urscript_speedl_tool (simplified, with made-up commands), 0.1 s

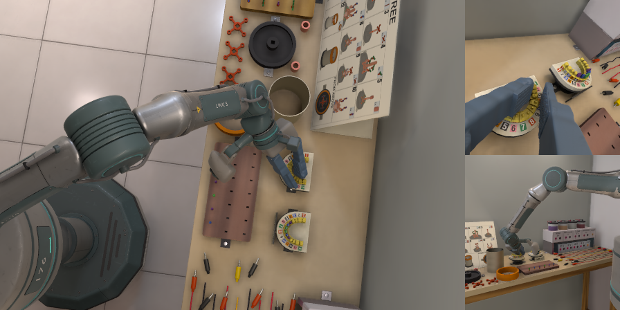R 160 1232 100, 47 60 -64, -76 -10 -65, 15. Base. Camera 1301, 1 99 13, 100 -1 0

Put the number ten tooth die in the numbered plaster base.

speedl(in_tool([0.031, 0.005, -0.026, -0.04, -0.04, -0.05]), a=5)
rq_move(212)
set_base([0.000, 0.000, 0.00])
